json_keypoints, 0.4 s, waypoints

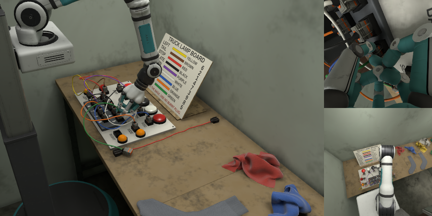R 331 -122 63, -58 13 -81, 5 -98 -19, 16, tips 0 -21 151, 25 -10 108, -5 -7 133, -9 17 144, 20 6 93. Base. Camera -132 -1307 894, 42 73 -54, 87 -49 1
{"arm": {"points": [400.0, -137.2, 159.4, 329.8, -104.4, 66.0, 331.6, -139.6, 59.1], "thumb": [0.0, -20.6, 151.1], "index": [24.7, -9.6, 107.5], "middle": [-4.8, -6.7, 132.6], "ring": [-8.8, 16.8, 143.8], "little": [19.9, 6.3, 92.9]}, "base": [0.0, 0.0, 0.000]}

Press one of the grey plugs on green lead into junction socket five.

{"arm": {"points": [398.3, -136.7, 161.7, 328.5, -111.4, 66.9, 329.5, -131.5, 63.0], "thumb": [0.0, -7.6, 145.1], "index": [25.1, -9.6, 108.1], "middle": [-3.8, -5.7, 132.5], "ring": [-3.7, 3.9, 137.7], "little": [19.3, 6.6, 93.8]}, "base": [0.0, 0.1, 0.000]}
